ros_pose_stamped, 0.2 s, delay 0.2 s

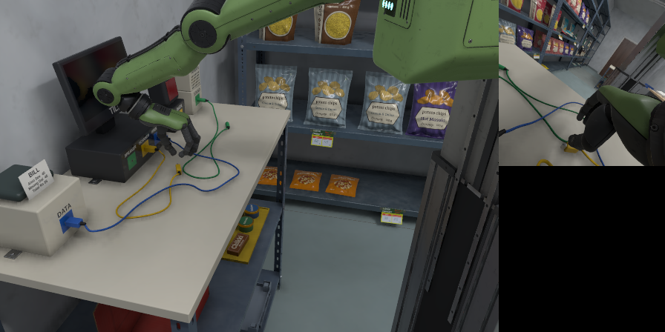R 413 -423 60, -20 -3 -98, -96 22 19, 30, tips 20 19 125, 21 65 126, 4 65 125, -12 48 116. Base. Camera 410 525 539, -15 -86 -49, -99 17 0
pose: {position: {x: 0.4132, y: -0.4229, z: 0.0604}, orientation: {x: 0.622, y: -0.776, z: -0.052, w: 0.090}}
gripper: {position: 0.0304}
thumb: {thumb_x: 0.0201, thumb_y: 0.0193, thumb_z: 0.1245}
index: {index_x: 0.0212, index_y: 0.0648, index_z: 0.1257}
middle: {middle_x: 0.0044, middle_y: 0.0645, middle_z: 0.1250}
ring: {ring_x: -0.0116, ring_y: 0.0476, ring_z: 0.1161}
base: {forward: 0.0000, left: 0.0000, turn_left: 0.000}

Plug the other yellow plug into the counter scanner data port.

pose: {position: {x: 0.4334, y: -0.3936, z: 0.0571}, orientation: {x: 0.642, y: -0.762, z: -0.052, w: 0.068}}
thumb: {thumb_x: 0.0200, thumb_y: 0.0194, thumb_z: 0.1243}
index: {index_x: 0.0213, index_y: 0.0650, index_z: 0.1258}
middle: {middle_x: 0.0044, middle_y: 0.0651, middle_z: 0.1251}
ring: {ring_x: -0.0117, ring_y: 0.0470, ring_z: 0.1162}
